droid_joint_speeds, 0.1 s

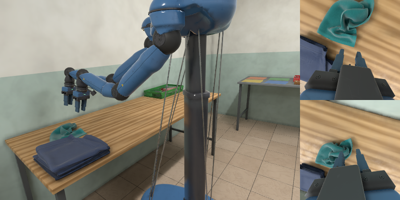R joints 16 47 62 7 -99 7, 702 -367 175, 19 7 -98, -35 -93 -14, 35. L joints -42 44 66 -7 -99 4, 571 -187 174, 22 -4 -97, -58 -81 -10, 36. Torso joints 686. Base. Camera 233 958 505, -9 -96 -26, -99 11 -5

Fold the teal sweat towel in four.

[0.00, -0.01, -0.07, 0.00, 0.08, -0.01, 0.62, 0.00, -0.01, -0.08, 0.00, 0.08, 0.01, 0.62, -0.084, 0.000, 0.000, 0.00]
